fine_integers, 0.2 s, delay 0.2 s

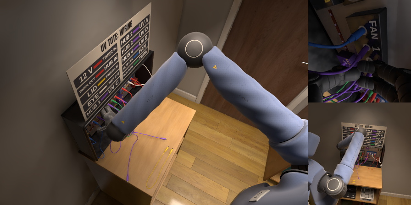R 909 72 181, 79 -16 -58, 57 -12 81, 0, tips 0 -10 159, 15 5 159, -15 7 160. Base. Camera 311 341 1132, 41 -45 -79, -68 -73 7
90882,7188,18114,17847,14546,7451,0,0,-1019,15852,1517,468,15865,-1517,714,15974,0,0,0

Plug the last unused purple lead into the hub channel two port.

90883,7929,18675,17766,13539,10338,0,0,-323,15455,1517,268,15765,-1517,218,15669,1,9,5
